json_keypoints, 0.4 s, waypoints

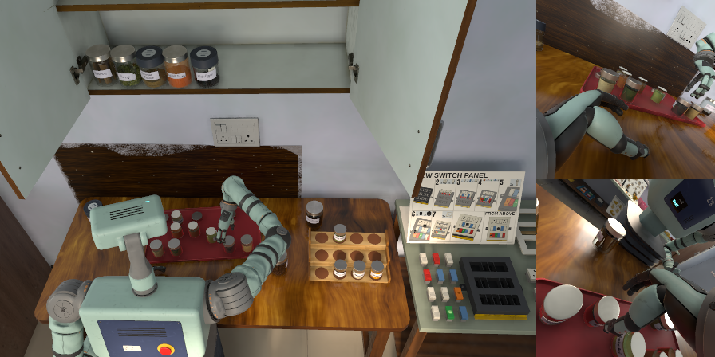R 496 -157 823, 0 0 -100, -91 42 0, 58, tips 13 4 105, 17 74 105, 3 74 106. L 347 83 749, 24 -91 -34, -97 -26 0, 66, tips 13 0 105, 18 -79 106, 3 -78 105. Base. Camera -560 -408 2267, 68 5 -73, 4 -100 -4
{"right": {"points": [496.2, -156.5, 942.6, 531.7, -173.0, 822.6, 460.7, -140.0, 822.6], "thumb": [12.6, 3.6, 104.7], "index": [17.4, 74.5, 105.3], "middle": [3.1, 74.3, 105.7]}, "left": {"points": [317.9, 192.4, 789.5, 305.4, 72.4, 748.7, 388.3, 94.5, 748.4], "thumb": [12.6, -0.2, 104.6], "index": [18.1, -79.0, 105.7], "middle": [3.1, -78.2, 105.0]}, "base": [0.0, 0.0, 0.000]}

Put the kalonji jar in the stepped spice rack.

{"right": {"points": [495.5, -157.2, 909.7, 525.1, -171.1, 789.7, 466.1, -143.5, 789.7], "thumb": [12.7, 9.7, 104.7], "index": [17.4, 66.2, 105.3], "middle": [3.2, 66.1, 105.8]}, "left": {"points": [318.0, 192.4, 789.6, 305.3, 72.4, 748.7, 388.6, 94.6, 748.5], "index": [18.0, -79.2, 105.7], "middle": [3.1, -78.3, 105.0]}}
